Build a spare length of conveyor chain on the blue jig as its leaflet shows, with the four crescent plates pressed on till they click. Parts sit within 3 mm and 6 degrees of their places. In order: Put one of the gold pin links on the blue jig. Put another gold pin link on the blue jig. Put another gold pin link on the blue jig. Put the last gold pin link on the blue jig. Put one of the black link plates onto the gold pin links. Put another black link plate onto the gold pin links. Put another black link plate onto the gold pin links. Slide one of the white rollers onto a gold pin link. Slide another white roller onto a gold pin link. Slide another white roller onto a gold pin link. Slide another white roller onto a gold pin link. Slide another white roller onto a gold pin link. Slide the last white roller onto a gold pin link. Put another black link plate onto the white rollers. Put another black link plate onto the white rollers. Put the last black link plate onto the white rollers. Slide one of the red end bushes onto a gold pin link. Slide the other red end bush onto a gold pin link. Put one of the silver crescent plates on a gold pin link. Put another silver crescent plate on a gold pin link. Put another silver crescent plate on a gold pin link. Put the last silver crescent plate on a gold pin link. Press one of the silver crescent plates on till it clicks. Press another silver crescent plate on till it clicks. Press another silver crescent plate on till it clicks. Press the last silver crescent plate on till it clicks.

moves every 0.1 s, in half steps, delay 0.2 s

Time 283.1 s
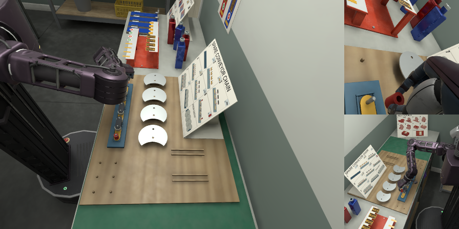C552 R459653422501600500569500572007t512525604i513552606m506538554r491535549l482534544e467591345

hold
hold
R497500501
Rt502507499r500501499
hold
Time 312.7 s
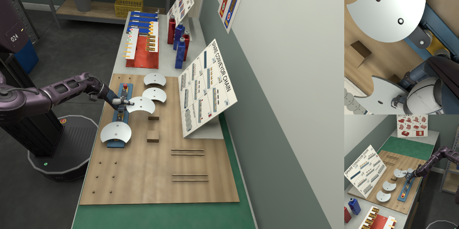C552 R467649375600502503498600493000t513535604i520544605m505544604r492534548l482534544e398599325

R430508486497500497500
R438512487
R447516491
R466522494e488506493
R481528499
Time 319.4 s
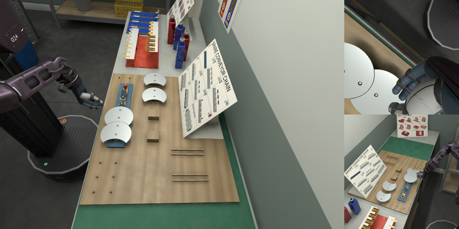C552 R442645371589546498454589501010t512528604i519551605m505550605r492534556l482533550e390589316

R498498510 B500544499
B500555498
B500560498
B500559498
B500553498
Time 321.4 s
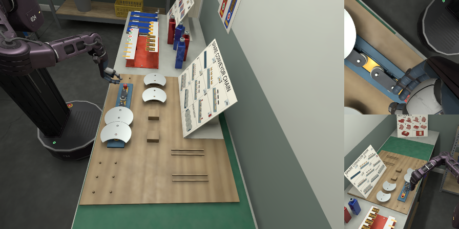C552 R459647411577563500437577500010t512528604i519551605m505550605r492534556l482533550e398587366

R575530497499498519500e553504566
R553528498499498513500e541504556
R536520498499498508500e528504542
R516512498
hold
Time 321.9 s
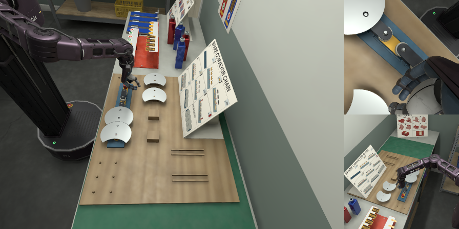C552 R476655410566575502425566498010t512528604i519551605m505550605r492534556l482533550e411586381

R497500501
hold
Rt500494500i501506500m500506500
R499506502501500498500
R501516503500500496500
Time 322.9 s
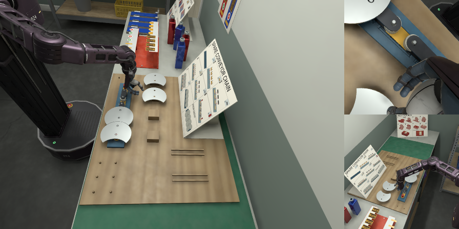C552 R478663410570572502428570498022t512522604i520557605m505556605r492534556l482533550e411591382

R514514502500500474500
R519508501502500470500
R519504501502500468500
R518502503502500470500
R516500504501500472500
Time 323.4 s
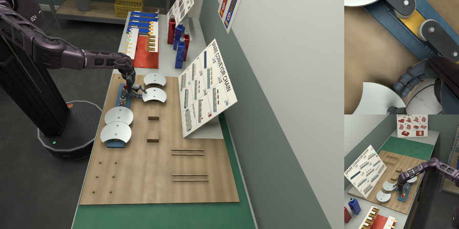C552 R483666410585552502448585498022t512522604i520557605m505556605r492534556l482533550e409595380

R514500502500500478500
R510500502501500483500
R506500502
hold
hold
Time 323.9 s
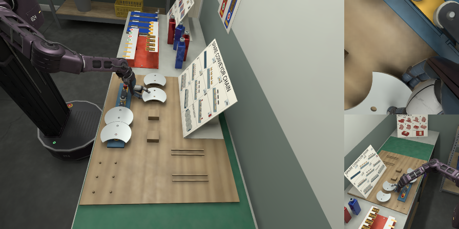C552 R487666411592540502461592499022t512522604i520557605m505556605r492534556l482533550e408597379

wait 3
R496496498
Re503494499
hold
R498498504
hold
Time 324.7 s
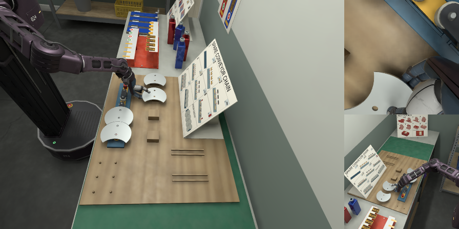C552 R487666410592539502461592499022t512522604i520557605m505556605r492534556l482533550e408596379

Rt500504500i500495500m500495500
hold
Ri500495500m500495500
Rt500503501i500495500m500495500
Rt500503500i500495500m500495500
Rt500504500i500495500m500495500
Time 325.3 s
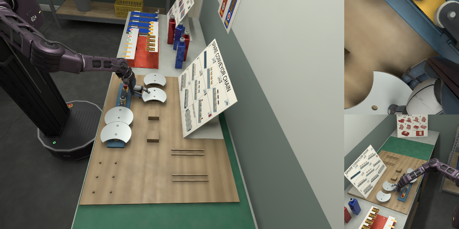C552 R487666410592539502461592499013t512525604i520552605m505551605r492534556l482533550e408596379

Rt500505500i500495500m500494500
Ri500494500m500499500
Rt500504500m500501499
Rt500505500i499498499
Rt501510496i498494497m500493497
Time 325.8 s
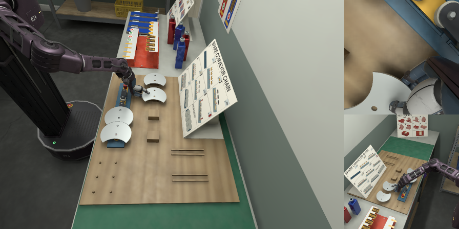C552 R487666410592539502461592499003t513530605i521545606m505546606r492534556l482533550e408596379

Rt504528486i496486493m499484493r500500498l500500498
Rt507540472i494477487m498478487
Rt508541468i493476486m498478485r500500497l501500498
R497498501499500497500l501500498
R497498501499500491500t508540470i493476486r500500498
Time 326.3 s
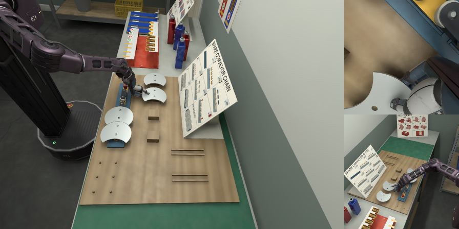C552 R487666410592539502461592499000t513534604i520544605m505544605r492534553l482533548e408596379

R496494500500500485500m498478484r500500498l500500498
R495488502500500478500r500500498l500500498
R497482503501500472500
R497476503501500472500r500500498l500501498
R497466503501498477500
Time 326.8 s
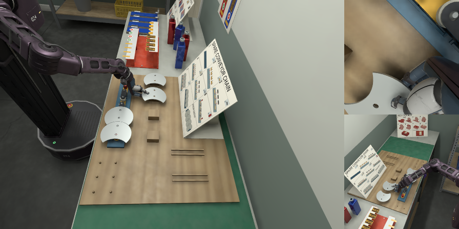C552 R487664410597525502475597499000t513534603i520543605m505543604r492534551l482533545e405599376

R497458501501498483500
R497452501499500487500t507540469m498479486r500501498l500501499
R492452499498500488500
R482458497498500488500
R464470487498500490500
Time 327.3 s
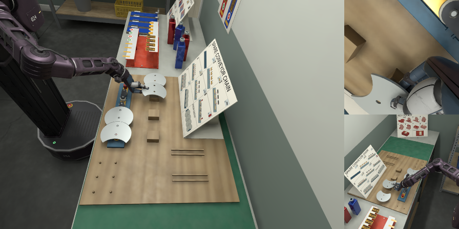C552 R486654410599512503488599499000t513534604i520543605m505543604r492534548l482534544e401598371

R447482477495500491500
R430492470494500493500m498480486r499501499
R419498466492498492500
R417502465492498492500
R419504466494500493500
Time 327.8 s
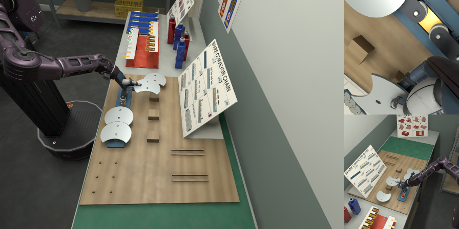C552 R472649404600504503496600494000t513534604i520543605m505543604r491535547l482535543e390597361

R426504469495500496500
R432506471
R441510475
R450514479
R465522485
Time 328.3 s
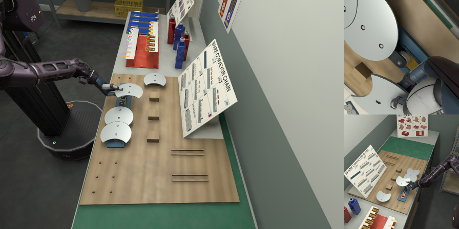C552 R455650396600502503499600491000t513534604i520543605m505543604r491536547l482535543e376595353

R479528493
R492528499
R497522501
R499512502
hold
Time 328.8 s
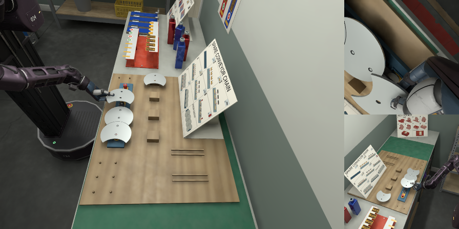C552 R448657393600501503499600491000t513534604i520543605m505543604r491536547l482535543e373597352

R499498502
hold
hold
R499502502501500498500
R499504502503502497500
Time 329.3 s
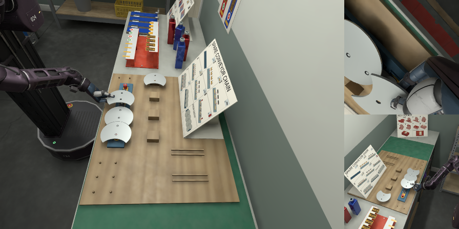C552 R448658393600502503499600491000t513534604i520543605m505543604r491536547l482535543e373598352

R498508504507502499500
R498510504508502501500
R499512502506502500500
R499510502507502499500
R498510504504502500500
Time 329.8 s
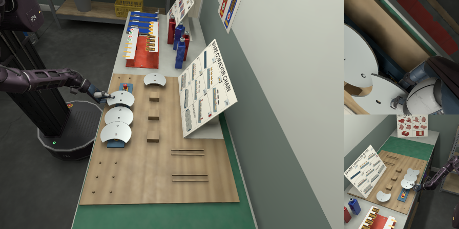C552 R448661393600501501499600496000t513534604i520543605m505543604r491536547l482535543e373599353

R498508504
R499508502
R499506502501500498500
R499504502
R499502502
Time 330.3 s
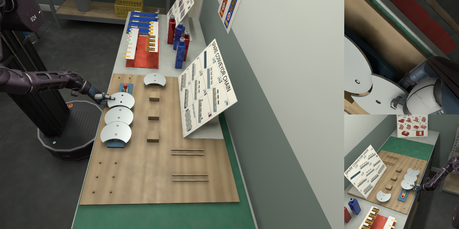C552 R448663393600501501499600498000t513534604i520543605m505543604r491536547l482535543e374600353

Rt506540470i493478487r500501500
R499500502
hold
hold
R498494504
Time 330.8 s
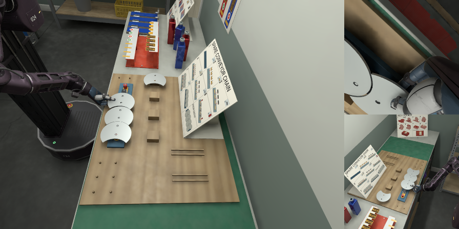C552 R448664393600501501499600499000t512534604i520542605m505543604r491536547l482535543e374601353

R499492502
R499488502
R498486504
R499488502
R499490502
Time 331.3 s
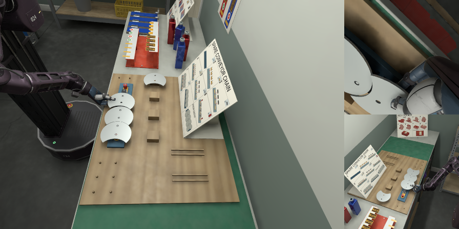C552 R448662393600501501499600499000t512534604i520542605m505543604r491536547l482535543e374600353

hold
R499496502
hold
hold
R499500502502500501500
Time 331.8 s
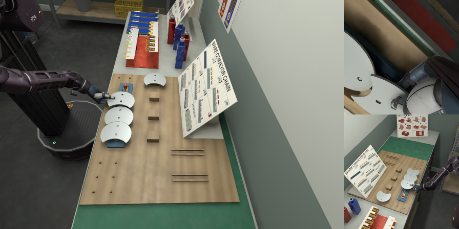C552 R448661393600501501499600499000t512534604i520542605m505543604r491536547l482535543e373599353

R499502502503498499500
R500504500503498499500i493479487m498479485
R500508500e504496500
R499508502503500499500
R498506504
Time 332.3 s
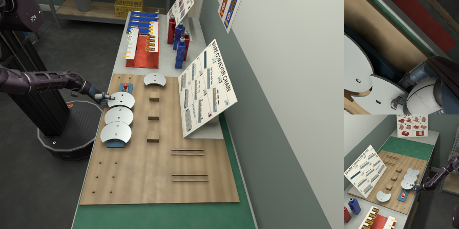C552 R448663393600501502499600501000t512533604i520542605m505543604r491536547l482535543e373599353

R498504504
R499502502
hold
hold
hold
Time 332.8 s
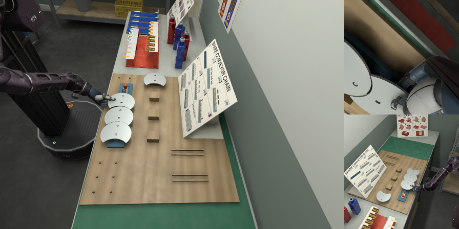C552 R448664393600501501499600502000t512533604i520542605m505542604r491536547l482535543e374600353

Rt502524488i497489495m499489493
Rt500501500i500499500m500499500
R499500502t500498500i500502500m500502500
Rt500497499i498505500m500505500
R499500502499500502500t500496499i500508500m500506500r500500501l500500501
Rt500496500i499508500m500507501r500500503l500499503
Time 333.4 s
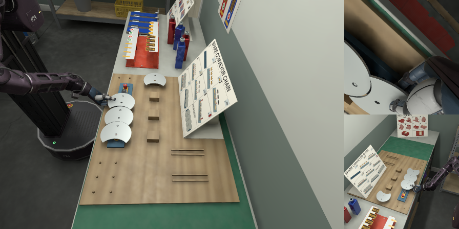C552 R448664393600500502499600502003t512530604i521545605m505546604r491536547l482535543e374600353

Rt500498501i499506500r500499504
Rt500500501i499502500m500502501r500498506l501499504
R496498500499500502500l501499503
R491496501499500508500l501499503
R482494501498500514500r500500502
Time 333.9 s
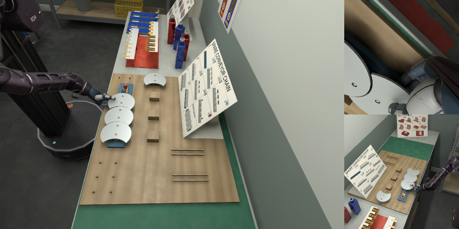C552 R448664393600502502498600501011t512527605i520551605m505551605r491534554l482533548e374599353

R473494502500500515500
R465494500500500511500r500500501l500500501
R462494502500500506500
R465486500499500508500
R472472499500500515500
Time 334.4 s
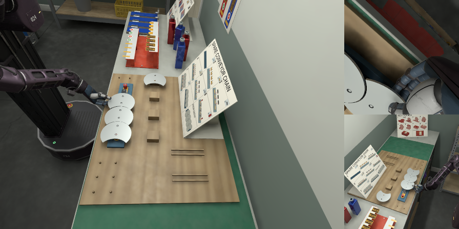C552 R441663393599512501488599501011t512527605i520551605m505551605r491534555l482533550e371596351

R485458500499500523500
R499448502498500532500
R516444509499500534500
R530444517500500537500
R544454536499500534500
